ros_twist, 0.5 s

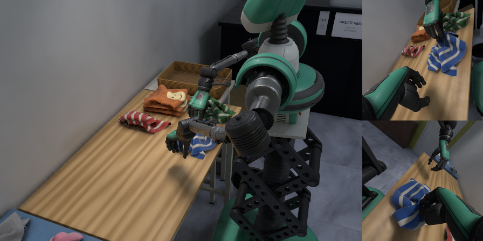R 329 -19 73, 1 5 -100, 10 99 5, 0, tips 14 49 120, 23 59 126, 3 55 125, -12 50 122, -28 52 109. L 323 240 92, 0 0 -100, -70 71 0, 30, tips 15 -24 124, 21 -70 126, 4 -69 126, -13 -70 122, -28 -72 109. Base. Camera -93 1294 978, 31 -78 -55, -94 -35 -3

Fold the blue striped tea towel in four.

right_twist: {linear: {x: 0.006, y: -0.001, z: 0.021}, angular: {x: -0.02, y: 0.01, z: -0.09}}
right_gripper: {position: 0.000}
right_thumb: {thumb_x: 0.000, thumb_y: 0.000, thumb_z: 0.000}
right_index: {index_x: 0.000, index_y: 0.000, index_z: 0.000}
right_middle: {middle_x: 0.000, middle_y: 0.000, middle_z: 0.000}
right_ring: {ring_x: 0.000, ring_y: 0.000, ring_z: 0.000}
right_little: {little_x: 0.000, little_y: -0.003, little_z: 0.000}
left_twist: {linear: {x: 0.000, y: 0.000, z: 0.000}, angular: {x: 0.00, y: 0.00, z: 0.00}}
left_gripper: {position: 0.030}
left_thumb: {thumb_x: 0.000, thumb_y: 0.000, thumb_z: 0.000}
left_index: {index_x: 0.000, index_y: 0.000, index_z: 0.000}
left_middle: {middle_x: 0.000, middle_y: 0.000, middle_z: 0.000}
left_ring: {ring_x: 0.000, ring_y: 0.000, ring_z: 0.000}
left_little: {little_x: 0.000, little_y: 0.000, little_z: 0.000}
cmd_vel: {linear: {x: 0.000, y: 0.000}, angular: {z: 0.000}}
